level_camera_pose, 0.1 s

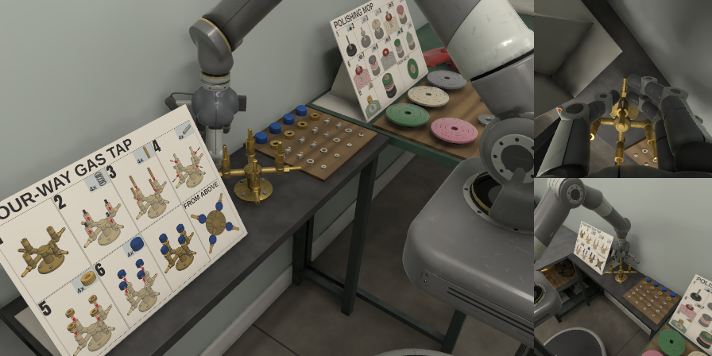R -120 627 887, -7 99 -8, -12 7 99, 10, tips 0 -18 176, 30 15 178, 0 15 178, -30 124 157. Base. Camera 727, 0 61 79, 100 0 0
R470657472493599492488507599010t500500500i500500500m500500500r500500500 B500500500

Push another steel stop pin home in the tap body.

R469657471487598487489512599004t500505499i500496499m500496499r500499501
